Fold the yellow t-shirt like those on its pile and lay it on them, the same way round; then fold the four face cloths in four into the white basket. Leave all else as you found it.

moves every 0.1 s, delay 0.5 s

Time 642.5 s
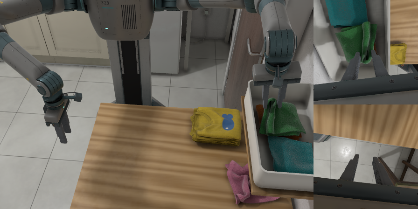C547 R413748440500600493492493401042e351647493 L598692431517598507402517509032e590638511

L502486496498500503503
hold
hold
hold
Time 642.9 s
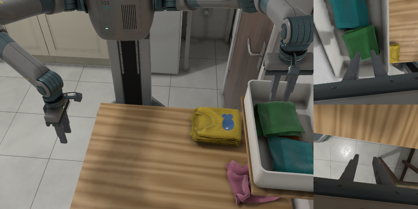C547 R413748440500600493492493401042e351647493 L600681428508600505401507509030e585635508

hold
hold
hold
hold
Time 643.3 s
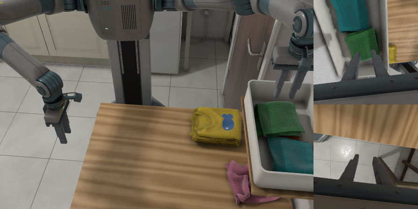C547 R413748440500600493492493401042e351647493 L601677426503600503400503509033e579635503

hold
L498499503
hold
L498500503
hold
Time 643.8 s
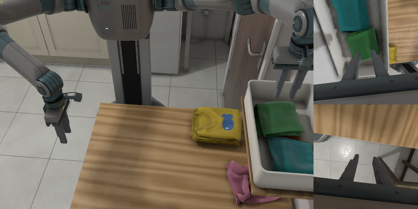C547 R413748440500600493492493401042e351647493 L601676426503600503400503509033e579635503

L498499503
hold
hold
L482499501500500499500
L466500500499500498497
